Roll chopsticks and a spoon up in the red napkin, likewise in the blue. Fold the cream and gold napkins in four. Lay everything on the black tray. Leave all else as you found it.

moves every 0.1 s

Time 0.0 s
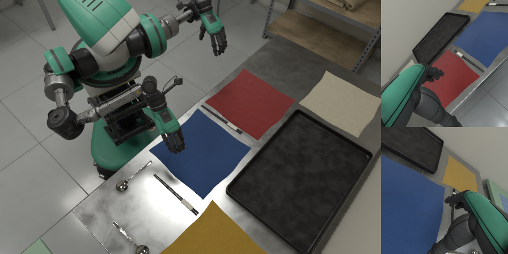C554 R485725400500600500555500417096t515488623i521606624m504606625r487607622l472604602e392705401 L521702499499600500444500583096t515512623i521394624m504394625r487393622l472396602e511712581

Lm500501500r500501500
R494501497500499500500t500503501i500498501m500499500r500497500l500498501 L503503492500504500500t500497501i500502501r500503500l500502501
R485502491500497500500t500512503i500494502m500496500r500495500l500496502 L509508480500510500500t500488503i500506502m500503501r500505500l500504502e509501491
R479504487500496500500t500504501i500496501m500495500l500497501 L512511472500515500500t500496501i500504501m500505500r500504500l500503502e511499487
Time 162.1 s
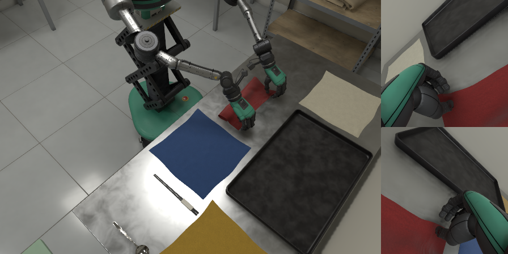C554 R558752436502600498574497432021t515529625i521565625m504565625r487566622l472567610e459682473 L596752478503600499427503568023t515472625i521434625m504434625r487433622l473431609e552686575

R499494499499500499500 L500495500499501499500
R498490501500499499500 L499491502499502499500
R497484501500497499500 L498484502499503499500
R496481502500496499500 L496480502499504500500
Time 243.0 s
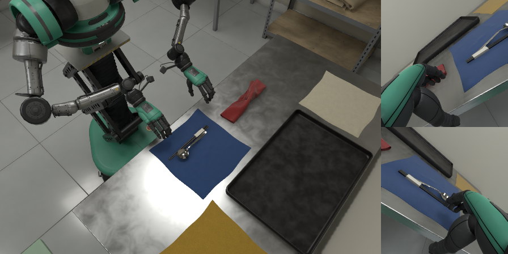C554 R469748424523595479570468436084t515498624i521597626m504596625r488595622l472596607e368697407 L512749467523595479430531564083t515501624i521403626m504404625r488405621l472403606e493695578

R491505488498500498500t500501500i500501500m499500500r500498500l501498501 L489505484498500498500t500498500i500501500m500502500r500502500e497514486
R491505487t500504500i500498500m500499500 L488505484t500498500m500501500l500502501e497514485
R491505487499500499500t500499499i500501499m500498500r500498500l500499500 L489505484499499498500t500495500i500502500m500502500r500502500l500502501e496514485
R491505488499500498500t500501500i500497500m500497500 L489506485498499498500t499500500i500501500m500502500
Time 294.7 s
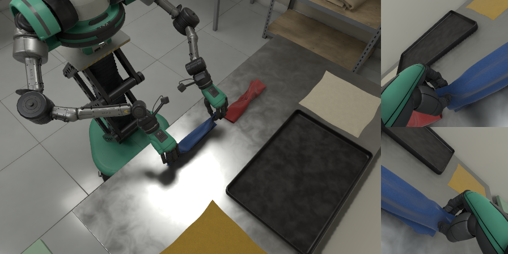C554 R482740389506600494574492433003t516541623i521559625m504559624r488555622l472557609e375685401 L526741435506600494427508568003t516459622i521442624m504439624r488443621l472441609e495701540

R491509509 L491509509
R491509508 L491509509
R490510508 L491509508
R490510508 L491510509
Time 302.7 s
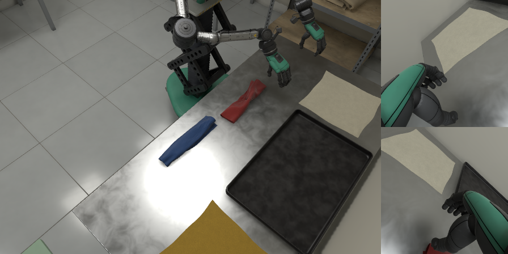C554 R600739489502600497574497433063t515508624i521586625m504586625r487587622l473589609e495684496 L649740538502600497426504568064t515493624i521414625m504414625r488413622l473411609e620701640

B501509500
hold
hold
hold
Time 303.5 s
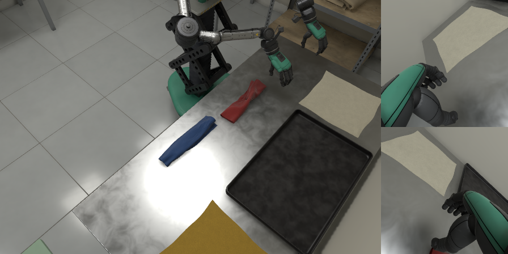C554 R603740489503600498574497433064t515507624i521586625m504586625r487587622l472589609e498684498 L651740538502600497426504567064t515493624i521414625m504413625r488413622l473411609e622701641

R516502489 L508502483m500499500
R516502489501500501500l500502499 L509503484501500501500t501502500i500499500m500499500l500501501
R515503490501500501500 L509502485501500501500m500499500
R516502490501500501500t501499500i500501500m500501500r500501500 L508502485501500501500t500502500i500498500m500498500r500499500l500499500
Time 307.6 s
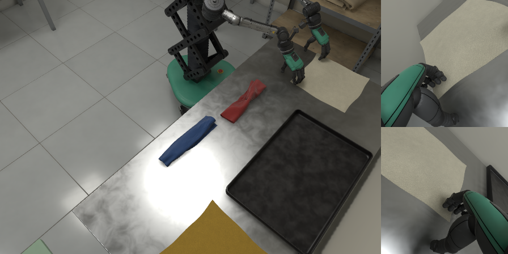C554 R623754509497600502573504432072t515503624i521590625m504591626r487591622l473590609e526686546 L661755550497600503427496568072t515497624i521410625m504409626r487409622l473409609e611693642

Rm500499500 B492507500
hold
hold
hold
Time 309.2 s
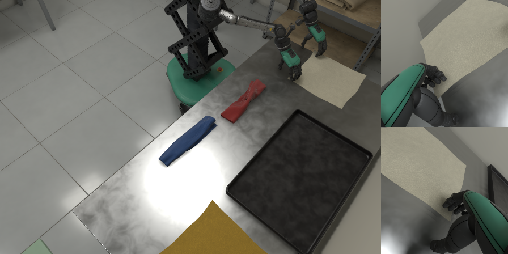C554 R620754514497600502573504432073t515503624i521590625m504592625r487591622l473590609e522687547 L658755555497600503427496568073t515497624i521410625m504408625r487409622l473409609e612695649

R485501514 L487500514
R483501516 L484500516m500501500
R482501517m499499500 L482500518
R480501519 L481500519
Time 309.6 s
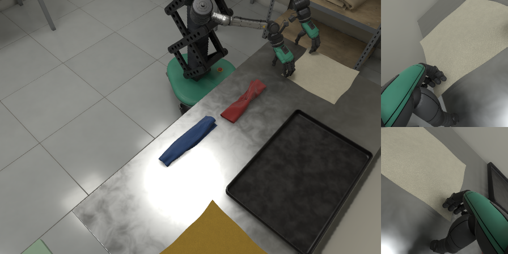C554 R613754521497600502573503432073t515503624i521590625m504592625r487591622l473590609e513690543 L651755562497600503427496568072t515497624i521410625m504409625r487409622l473409609e613701659

R479501521m500498500 L481500520
R478501521e478501493 L479500521
R477501521 L478500521
R477501522 L478500522e501505524
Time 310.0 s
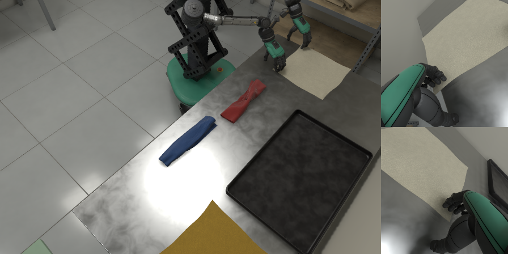C554 R603754530498600502573503432072t515503624i521590625m504591625r487591622l473590609e503691540 L642755571497600502427496568072t515497624i521410625m504409625r487409622l473409609e613705670

R477501522 L478500522e501504524
R477501522 L479500521e500504522
R478501521 L479501521
R480501520 L480500520501499500500
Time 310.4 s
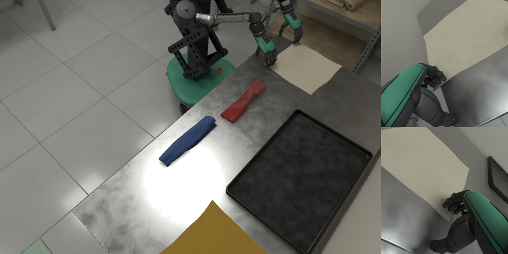C554 R594754539498600502573503432072t515503624i521590625m504590625r487591622l473590609e494692539 L632755580497600503427496568072t515497624i521410625m504409625r487409622l473409609e613707680

R481501519500499501500i500499500r500499500l499502499 L482500519500499500500m500501500
R485503515497499497500 L486502514497500497500
R489505509493500493500t500501500m500498500 L491505509493500493500t500499500i500501500m500502500r500501500l500499500
R492507507491500491500t500504500i499498500m500499500r500494500l500498500 L493506507491500490500
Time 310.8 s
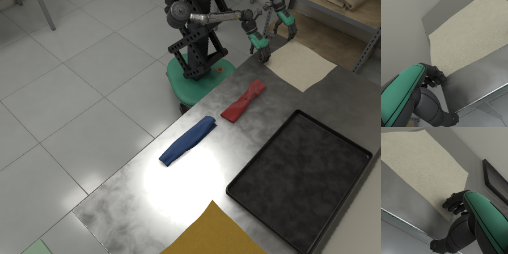C554 R589755544504600495574493433071t515504624i521590625m504590625r487590622l473588609e487693540 L627756585505600496426506567071t515496624i521410625m504410625r487409622l473408608e611709689

R493507506491500490500t500501500r500500499l499500500 L493506506490500490500t500498500i500502500r500502500l500501500
R494507506491500489500t500503500i500497500m500498500r500496499l499500499 L494506506490499490500m500501500l500503501
R494507506490500489500t500501500i500499500r500501500l499505499e488507506 L495506505490499489500t500498500m500502500l500501501
R494507506490500490500t500503500i500498500m500499500r500496500l500501499 L495506505490499489500r500501500
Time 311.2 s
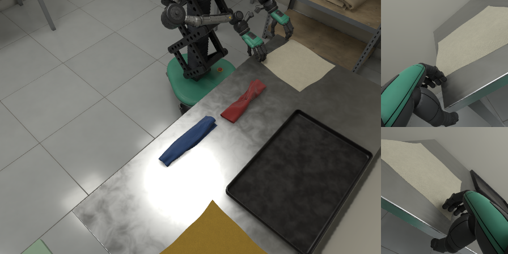C554 R587758546520596481571472435067t515506624i521587625m504589625r487587622l473586610e481697542 L625759587521596481429528565068t515495624i521412625m504412625r487411622l473410609e607712697

R494507505491500490500t500501500i500498500m500498500r500499500l500504499 L495506505491500490500t500498500i500502500r500502500l500502500e491503513
R495505504493500492500t500501500m500499500r500497500l500500499 L496504504493500492500t500497500r500503500e494502510
R497503503495500494500t500508500i500495500m500497500r500497500l499499499 L497503503495500494500t500490500i499505500m500503500r500504500l499502500
R498502502496500496500t500503500i500496500m500496500r500499500l499500499 L498502502496500496500t501482499i499509500m500505500l499500499
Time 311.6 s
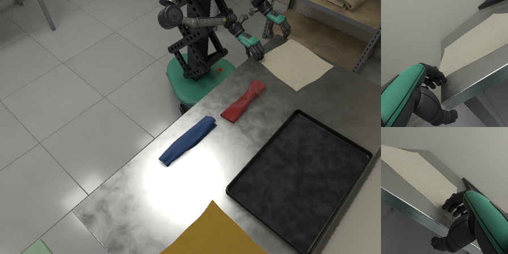C554 R585759548531591472567458439060t515511625i521585625m504588625r487583621l473585609e478699545 L623760588531591472433542562058t515488624i521416625m504414625r487415622l473417611e603713701

R498501502496500496500t500503500i500495500m500495500r500498500l500499500 L499501502496499496500t500498500i500503500m500503500r500503500l499497499
R498501502496500496500m500495500l500499500 L499501503496499496500t499500500i500502500r500503500l499499498
R498501502496500496500t500502500i500498500m500499500r500496500l500496500 L498501503497500496500t499503500i500502500m500502500r500502500l499494498
R498501502497500496500t500511499i500494500m500498500r500496500l500496500 L498500502497500496500i500501500m500501500r500504500l500499498
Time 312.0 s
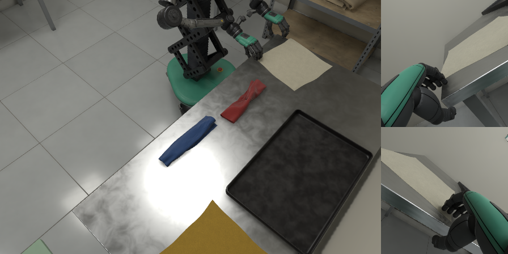C554 R584759548536587466564451442055t515513625i521582625m504583625r487581621l472582609e476701546 L623760589536587467436549559051t515485624i521420625m504417625r488418622l472414609e601714703

R498501502497500496500t500503500i500496500m500496500l500498500 L498500502496500496500t501492499i500505500m500503500r500505500l500505499
R498501502496500496500t500502500i500495500m500495500r500497500l500498500 L498501502496500496500t500499500i500503500m500504500r500503500l500503500
R497501503496500496500t499500500i500495500m500495500r500497500l500497500 L498501502497500496500t500498500i500504500m500505500r500504500l500505500
R497501503497500497500t500502500m500495500r500497500l500496500 L498500502497500496500m500505500l500504500
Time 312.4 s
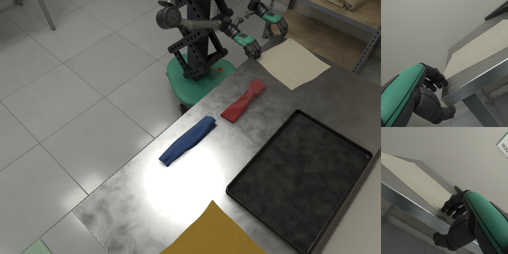C554 R584759549541583462561444444045t515518624i521577625m504578625r487577622l472579609e475702548 L622760590541583462439556556044t515482624i521424625m504422625r488423622l472420609e599715704

R498501502497500497500t500501500i500499500m500499500r500496500l500496500 L497500502496500497500t500498500i500504500m500505500r500504500l500505500
R498501501496500496500t501510499i500495500m500498500r500496500l500496500 L497500502496500497500t500497500m500505500r500504500l500504500
R498500502496500496500t500503500i500496500m500496500 L498500502496500496500t500496500i500503500m500501500r500505500l500505500
R498500502497500496500t500503500i500495500m500495500r500497500l500497500 L498500502496499496500t500501500i500501500m500501500r500501500l500501500
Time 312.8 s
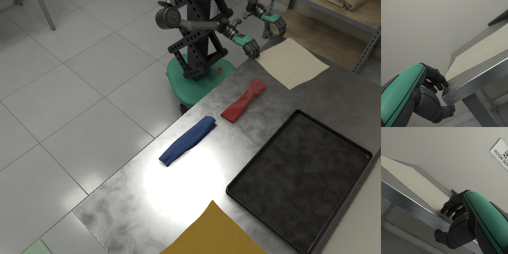C554 R583759550546578458558438448036t515523624i521574625m504575625r487572622l472574609e475704549 L621760591546578458442562553036t515478624i521428625m504426625r488428622l472426609e597715706

R497500502497500496500t500501500i500495500m500495500r500496500l500496500 L497500502497499496500t500497500i500504500m500505500r500503500l500504500
R497500502496500496500t500503500i500495500m500495500 L498500502497500496500i500504500m500505500r500503500
R497500502496500496500t500503500i500494500m500495500r500496500l500496500 L498499503496500496500i500505500m500505500r500505500l500505500
R498500502496500496500t500503500i500495500m500495500 L498499503496500496500t500497500m500504500
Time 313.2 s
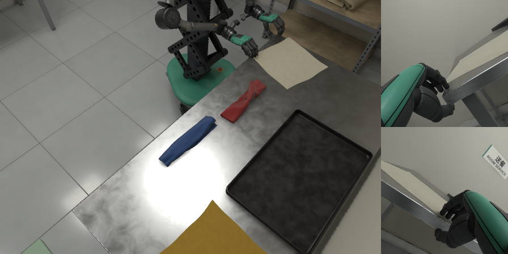C554 R582759551551573454554431451028t515526624i521569626m504569625r487568622l472570609e474705551 L620760591550573454446568549029t515476624i521433625m504432625r488432622l472430609e596716706

R498500502497500497500t500503499i500496499m500499499r500495500l500495500e502501501 L498500502497500496500t500497500i500502500
R498500502498500498500t500499500m500499500r500499500l500499500 L499500501498500497500t500497500r500501500
Rt500503500i500496499m500499500r500497500l500498500 Lt500496499i500503499m500501499
Rt501512497i500492498m500496499r500497500l500497500 Lt500501500i500501500m500501500
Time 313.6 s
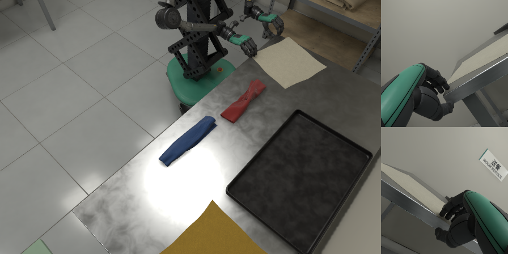C554 R581759551553570452552429453023t516528624i521566625m504567625r487564622l472567609e474705551 L620760592553570452449571548022t515472624i521435625m504434625r488434622l472431609e595716707

Rt502523493i500487497m500493498 Lt500498500i500501500
Rt499499500i500501500m500500501r500501500l501501500 Lt501491498i500504499m500502499
Rt499489503i500504501m500502501r500504500l501504500 Lt501483496i500509498m500504499
Rm500503501 L500500500t499502501i500498501m500499501
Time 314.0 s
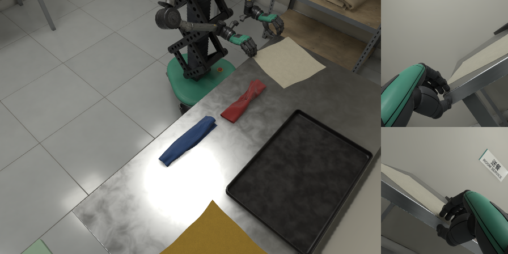C554 R581759551553570452552429453019t515532623i521566625m504566625r487565622l473567609e474705551 L620760592553570452449571547009t516462622i521439624m504437624r488434622l472431609e595716707

Ri500502501l500502500 Li500495501m500498501
Lt499511503i500494501
L499499501t500507501i500495500m500496500r500497500l500498500
L497495502500501501500
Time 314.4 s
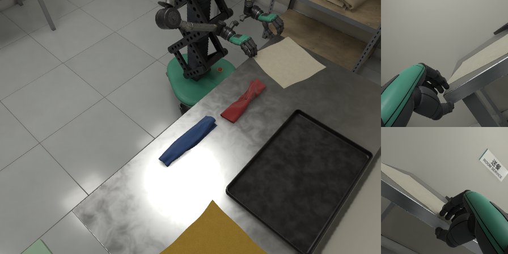C554 R581759551552570452552429453024t515528624i521567626m504567625r487566622l473568609e474705551 L619759592552570452449571548027t515474625i521432625m504433625r488432622l472430609e595716707

Ri500499500m500499500 L496493503500502501500t500503500i500497500m500496500r500496500l500497500
L496493503501503501500t500503500i500497500m500497500r500497500l500496500
L498495502501503501500t500503500i500497500m500497500r500497500l500496500
Ri500498499m500498500 L499497500501503501500t500504500i500496500m500496500r500496500l500495500
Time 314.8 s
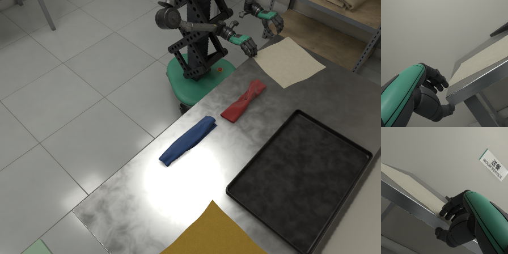C554 R581759551552570452552429453024t515528624i521567626m504567625r487566622l473568609e474705551 L618757593549572450449570551034t515478625i521428625m504428625r488428622l472426609e596714709

L500498499502503502500l500497500
L500498498503503502500t500505500i500495500m500495500r500495500l500496500
L501498498503503502500i500497500m500497500r500497500
Ri500499500 L501498498503504503500t500506500i500495500m500495500r500495500l500495500
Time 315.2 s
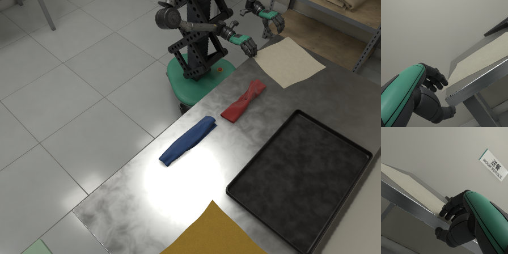C554 R581759551553570452552429453023t515528624i521566625m504566626r487566622l473568609e474705551 L618757592544575451449566556044t514483625i521423625m504423625r488423622l472421609e598713710

L501498498504504504500t501503500i500498500m500497500r500497500l501497500
L501498497504503504500t501506500i500495500m500495500r500495500l501495500
L501499497504503503500t500503500i500497500m500497500r500497500l500497500
L501499497504503503500t500506500i500494500m500494500r500494500l500497500
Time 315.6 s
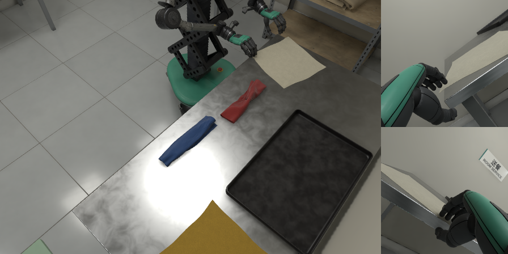C554 R581759551553570452552429453023t515528624i521566625m504566626r487566622l473568609e474705551 L618756591538580454449560562054t515488625i521419626m504418625r487418622l472416609e601711710

L501499497504502504500t500503500i500497500m500497500r500497500l500497500
Rm500498499 L502499497504502504500t500506500i500494500m500494500r500494500l500495500
L503499496504501503500t500504500i500497500m500497500r500497500
L503499495504500503500t500506500i500494500m500495500r500495500l501497499
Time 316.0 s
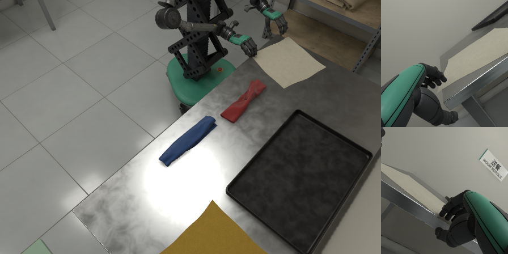C554 R581759551552570452552429453023t515528624i521566625m504566625r487566622l473568609e474705551 L619756590533585458447553566066t515494625i521413626m504413625r487412622l472410609e604709709

L504499494505500503500m500496500r500496500l500496499
L505500492505501504500t500505500i500495500m500495500r500495500l500495498
L506500490505501504500t500505500i500495500m500495500r500495500l499493497e510497488
L507500490505500503500t500505500i500495500m500495500r500495500l499494498e510498487
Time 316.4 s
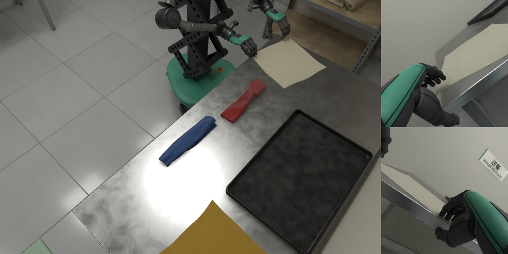C554 R581759551553570452552429453023t515528624i521566625m504566625r487566622l473568609e474705551 L622756587528589465445545570079t515500625i521406626m504406625r487406622l473407608e607709705

L507500490504500503500t500505500i500495500m500495500r500495500l499494497
L505500491503500503500m500496500r500496500l500495498
L504500493503500503500t500505500i500496500m500495500r500495500l500495498
Ri500499501 L504500495i500497500
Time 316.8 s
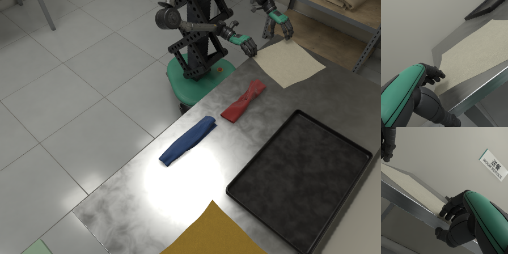C554 R581759551553570452552429453023t515528624i521566625m504566625r487566622l473568609e474705551 L624757583524592469443539572092t515507625i521400626m504400626r487400622l472400605e609708700

L502501497501500501500
Rm500498500 L501503499
L500505500
Ri500498499 L500506500
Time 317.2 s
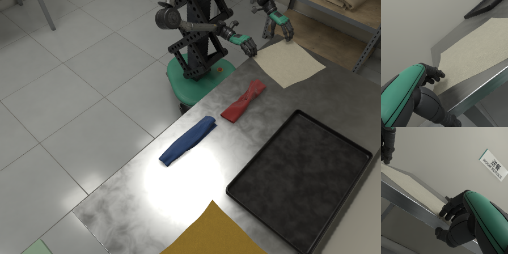C554 R581758551553570452552429453023t515528624i521566626m504566625r487566622l473568609e474705551 L624758583524592470442538572093t515508624i521399626m504399626r487399622l472400605e609709699

L500508499
L500509499
L500508500
hold
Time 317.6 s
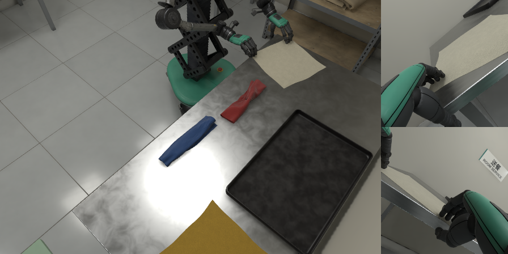C554 R581758551553570452552429453022t515528624i521565626m504565625r487566622l473568609e474705551 L624761583524592470443539572094t515508624i521399626m504399625r487399622l472400605e608710699

Ri499499499m500499500
hold
Ri500499499
hold
Lt500498500i500502500m500502500r500501500l500501500
Rm500499499 L499501501499500499500t500496501m500501500r500505500l500503501
L498500502498499498500t500488502i500506501m500503500r500505500
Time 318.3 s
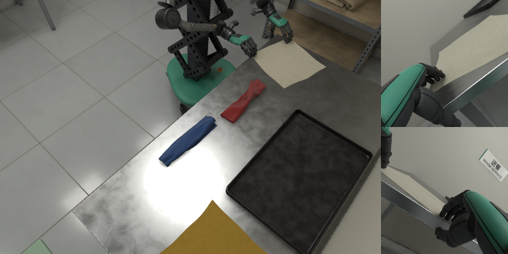C554 R581758551553570452552429453022t515528624i521565625m504566625r487566622l473568609e474705551 L624762583525592469443540572091t515506625i521400625m504399625r487400622l473404606e608710699

L498500502498499498500t500497500i500504500m500504500r500502500
Ri500500501 L498500501497499498500t500497500m500502500r500502500l499498499
Rm500499500 L498501502497499498500t500505499i500500499m500501500r500501500l499498499
L498500502497499498500t500499499i500504500m500505500r500504500l499500500
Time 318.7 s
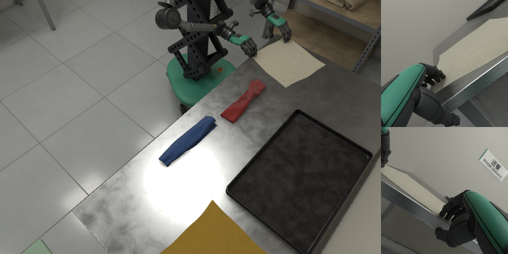C554 R581759551553570452552429453023t515528624i521566626m504566625r487566622l473568609e474705551 L623762584528590466443544569083t515501625i521403625m504402625r487404622l473407608e606711701

L498500502497500498500t500499499i500505500r500504500
L497500502497500498500t500498499i500506500m500505500r500504500l500501500
L498500502497499497500t500496500i500505500m500505500r500504500
L498500502497499497500t500495500i500506500m500505500r500504500l500501500
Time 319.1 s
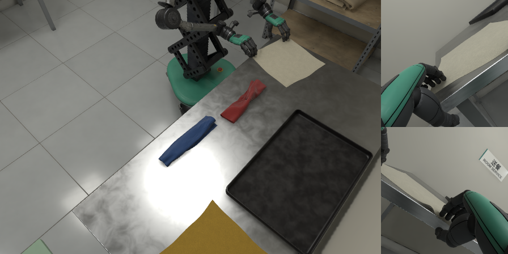C554 R581759551553570452552429453023t515528624i521566626m504566625r487566622l473568609e474705551 L622762585531587462445549567074t515499624i521410625m504408625r487409622l473412609e603712702

L498500502497499498500t500494500m500505500r500504500
L498500502497499498500t500495500i500505500m500505500r500504500l499501499
L498500502497499498500t500495500m500505500r500504500l499500499
Ri501499499 L498500502497499497500t500495500i500503500m500501500r500507500l499502499
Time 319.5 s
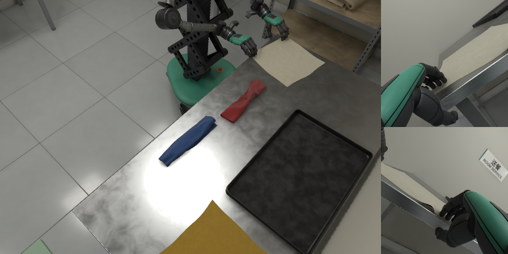C554 R581759551553570452552429453023t515528624i521566626m504566625r487566622l473568609e474705551 L621761585535584458446554564062t515492624i521416625m504415625r487414622l474417611e601714704

Rm500499500 L498500502497499497500t500499500m500501500r500501500l499497499
L498500503497499498500t500495500i500505500m500505500r500505500e499499502
Ri500499500 L498499503498499498500l500501499
L498499502498500497500t500495500i500505500m500505500r500505500
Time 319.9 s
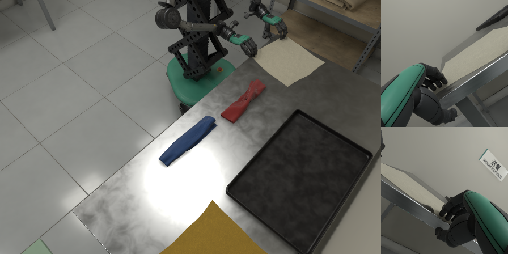C554 R581759551552570452552429453023t515528624i522566625m504566625r487566622l473568609e474705551 L621761586538581455447559561052t515487624i521420625m504419625r487420622l473415610e600714704

L497500502497500497500t500496500i500504500m500505500r500504500
Ri499499500 L498499503497499497500i500502500m500501500r500505500l499505500
L498499503497499498500t501488498i500506499m500503499r500505500l500507500
L498499502497499498500t500497500i500504500m500504500l500503500
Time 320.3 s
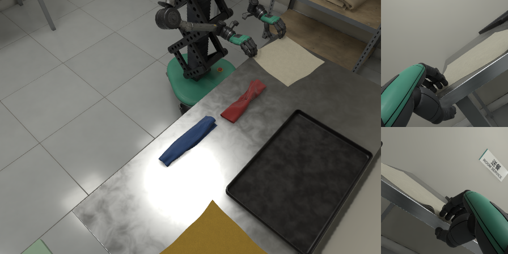C554 R581759551553570452552429453023t515528624i521566625m504566625r487566622l473568609e474705551 L619761587542577452449563558042t515481624i521425625m504423625r488426622l472422609e598714706

L498499502497499497500t500497500i500504500m500505500r500503500l500504500
L498499502497499497500t499499501i500503501m500504501r500504500l500504500
L497499503497499498500t499497500i500504500m500505500l500504500
L497499503497499498500t500496500i500505500m500505500r500505500l500505500
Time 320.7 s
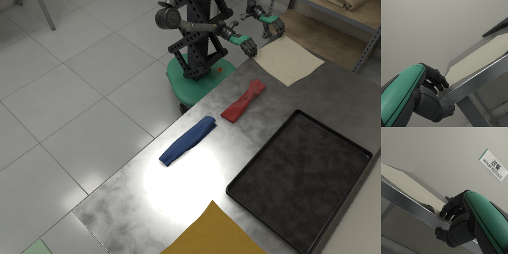C554 R581759551553570452552429453023t515528624i521566625m504566625r487566622l473568609e474705551 L618760588545573449451568554033t515477624i521430626m504429626r488430622l472427609e597715706

L498499503497500498500t500496500i500504500m500505500l500505500
L498499502498500498500t500496500
L499500501499499498500t500495499i500503499m500502499
Lt500499500i500501500m500501500
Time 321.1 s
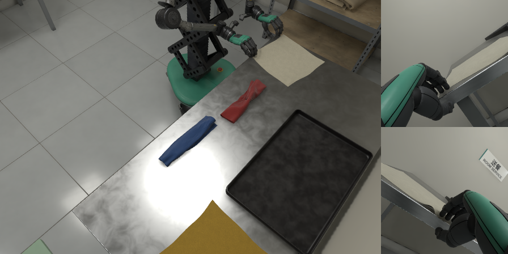C554 R581759551552570452552429453023t515528624i521566625m504566625r487566622l473568609e474705551 L618760589548570447453571552023t515472624i521434625m504434625r488434622l472432609e596715707

Rm501498500 Lt500496499i500503499m500502499
Lt501490498i500506499m500503500
Ri501499500 L500499500t500503500i500497500m500498500r500499500l500498500
Rm500498500 L500495501501500501500t500506501i500495501
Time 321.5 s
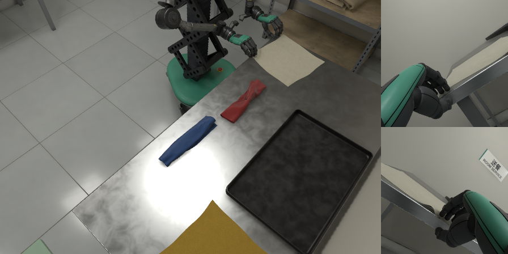C554 R581759551553570452552429453023t515528624i521566625m505566626r487566622l473568609e474705551 L618760589548570447453571552015t516467623i521438625m504435625r488433622l472431609e596716707

R500501499 L500492501503500503500r500498500
Ri500499500 L501492499506502506500t500505501i500497500m500497500r500497500l500498500
Rm499498499 L503494497510503508500i500497500l500498500
L504495495511503510500t500504500i500497500m500497500r500497500l500497500
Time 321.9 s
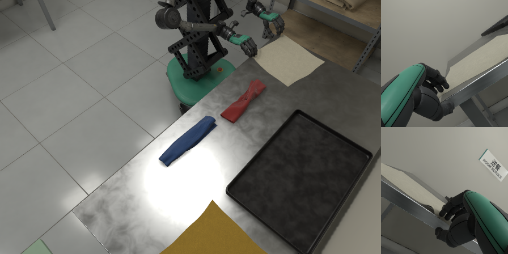C554 R581758551553570452552428453023t515528624i522566626m504566626r487566622l473568609e474705551 L618757589541578453448562558029t515475624i521431625m504431625r488430622l472429609e598714708

Ri499499500 L504495495512503510500t500502500
L504495495512504510500t500503500i500497500m500497500r500497500l500497500
Rt500498501i499501500m500500499r500502500l500501500 L503496495512504510500
R500499500 L503496496512504510500t500504500i500496500m500496500r500497500l500496500
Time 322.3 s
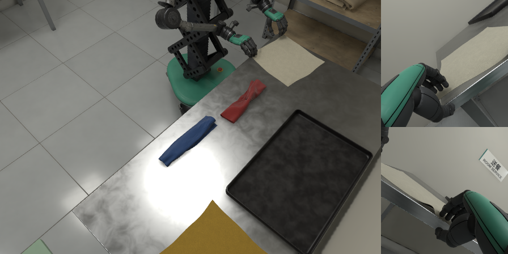C554 R581759551553570452552429453023t515528624i521566626m504566625r487567622l473569609e474705551 L620756587527590467443543570035t515478624i521428625m504428625r487427622l472426609e605710705

R500497500t500498500i500502499m500502500r500502500l500502500 L503495496512504509500t500502500i500498500m500498500l500498500
R499495501501500501500t500498500i500502500m500503501r500502500l500502500 L504495495512503509500t500504500i500496500m500496500r500496500l500496500
R499495501501501501500t500499500r500501500 L504495495513503509500t500502500i500498500m500498500r500498500l500498500
R501496499501502501500t500498500i500503500m500503500r500502500l500503500 L504495495513503509500t500504500i500496500m500496500r500496500l500496500
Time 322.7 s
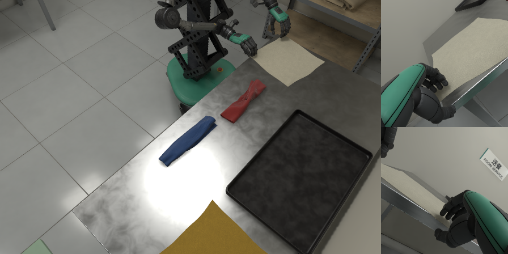C554 R581757551551571452553430452028t515525625i520569626m504568625r487569622l473571609e474705550 L621754586513598483442522579043t515482624i521424625m504424625r487424622l472422609e612706698

R503499497502503502500i501501500r500501500l500502500 L504495495512503509500t500502500i500499500m500499500r500498500l500498500e515489481
R504500496502503502500t500497500i501503500m500503500r500503500l500503500 L505495495512504509500t500504500i500496500m500497500r500496500l500496500
R504500496501503501500i500502500 L505495495512504509500
R502501497 L502498496508502506500i500498500m500498500
